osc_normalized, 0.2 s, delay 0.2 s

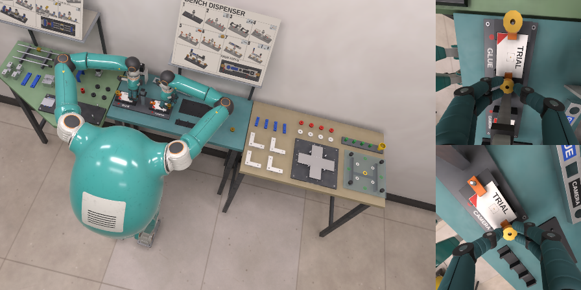R 465 -87 860, 4 -3 -100, 86 -51 5, 15, tips 0 -16 145, 12 14 146, -12 17 146. L 468 94 862, -5 -1 -100, 100 3 -5, 15, tips 0 16 144, 12 -16 146, -12 -15 145. Base. Camera -600 -367 2462, 49 -1 -87, 21 -97 13

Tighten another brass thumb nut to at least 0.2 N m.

[0.008, 0.005, 0.000, -0.001, 0.001, -0.658, 1.00, 0.000, -0.013, 0.009, 0.000, 0.010, 0.001, 0.000, 0.010, 0.003, -0.002, -0.006, -0.004, 0.005, -0.002, -0.504, 1.00, 0.000, 0.042, 0.018, 0.000, -0.031, 0.009, 0.000, -0.028, 0.010, 0.000, 0.000, 0.000]
